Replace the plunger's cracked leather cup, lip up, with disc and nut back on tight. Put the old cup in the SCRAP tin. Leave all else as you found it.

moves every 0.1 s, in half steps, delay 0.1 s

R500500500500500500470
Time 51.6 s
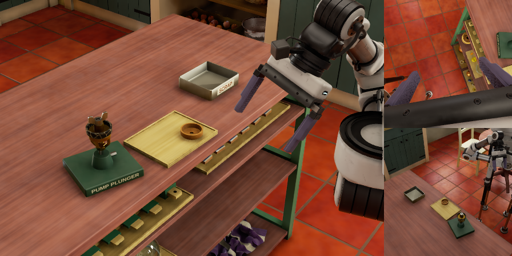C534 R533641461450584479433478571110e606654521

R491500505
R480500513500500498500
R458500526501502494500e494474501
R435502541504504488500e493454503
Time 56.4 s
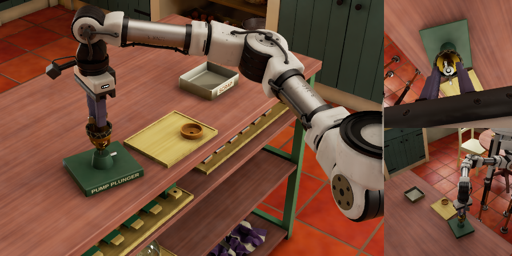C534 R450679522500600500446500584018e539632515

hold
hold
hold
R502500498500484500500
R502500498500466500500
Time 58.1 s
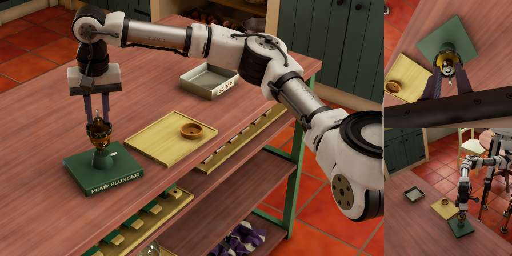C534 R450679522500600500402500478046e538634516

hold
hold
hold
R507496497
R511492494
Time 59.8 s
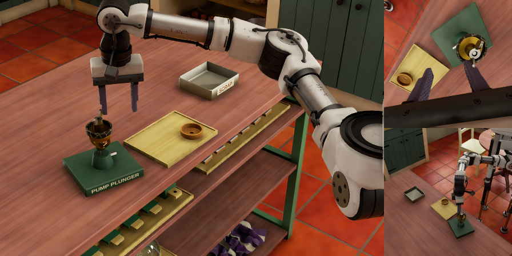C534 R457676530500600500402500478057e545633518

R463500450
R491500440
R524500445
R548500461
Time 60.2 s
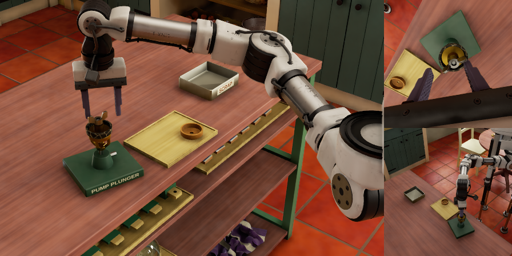C534 R454676520500600500402500478058e543633517

R559500496
R555500526
R533500549
R507498562
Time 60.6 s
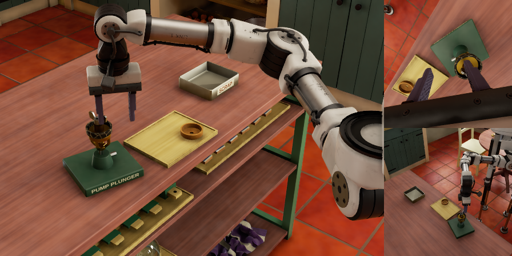C534 R464676523499600500402499478058e553633521

R474498555
R450500535
R439500499
R446500470
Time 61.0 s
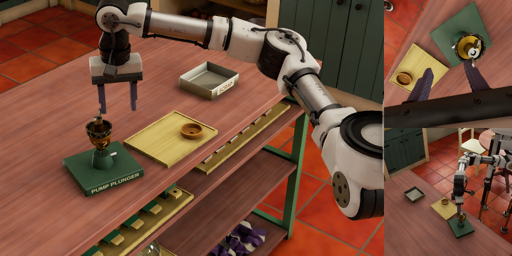C534 R456676530501600500402500478057e544633518

R469500449
R499500439
R530500448
R551500467
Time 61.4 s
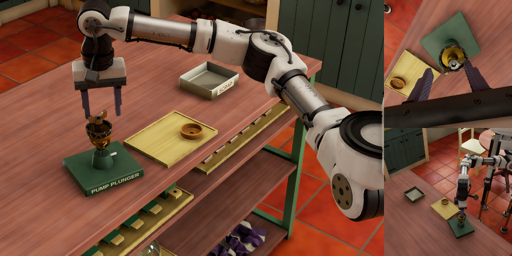C534 R454676521500600500402500478058e543632517

R560500503
R552500532
R529498553
R499498561
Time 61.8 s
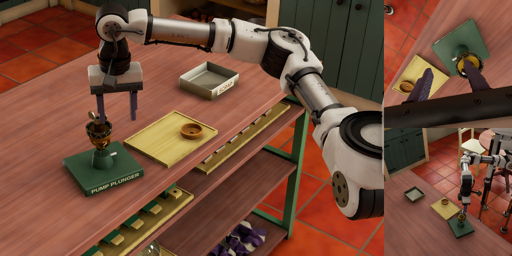C534 R464676522499600500402499478058e553633521

R467500550
R445500528
R441500491
R451500465
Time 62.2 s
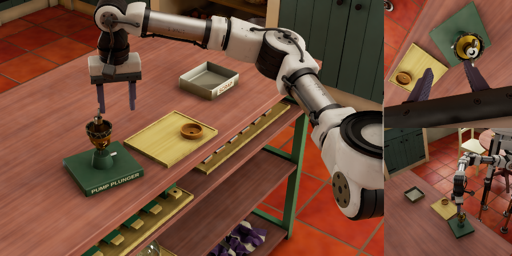C534 R456676530501600500402500478057e543633517

R476500446
R505500440
R535500451
R556498474
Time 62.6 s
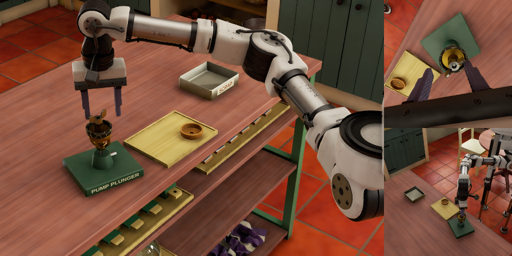C534 R454676520500600500402500478058e544632518

R559498511
R547498537
R520500557
R491500561
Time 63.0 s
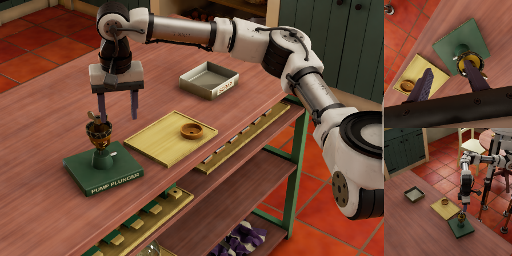C534 R464675523499600500402500478058e553632521

R461500547
R444500522
R441500485
R453500459
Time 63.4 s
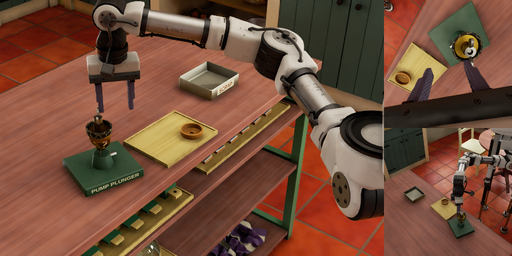C534 R455675529500600500402500478057e543633517

R482500441
R513500439e517506509
R541500455
R557500482
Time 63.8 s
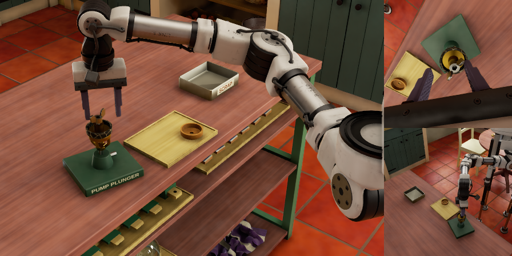C534 R456675519500600501402500478058e544633518

R558500519
R544500543
R514500559
R483500558
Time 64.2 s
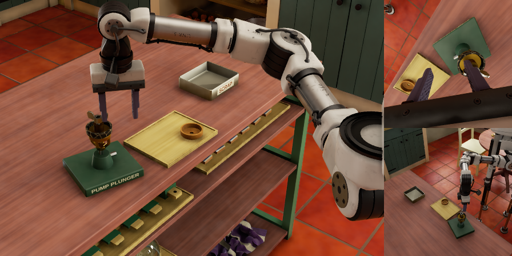C534 R464675525500600500402500478058e552633521

R454500538
R442500512
R447500478
R462500454
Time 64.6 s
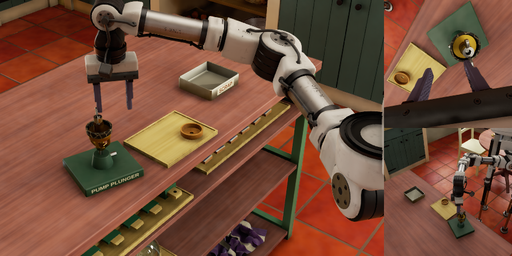C534 R455675530500600500402500478058e542633517

R492500442
R520500446
R533500466
R530500486
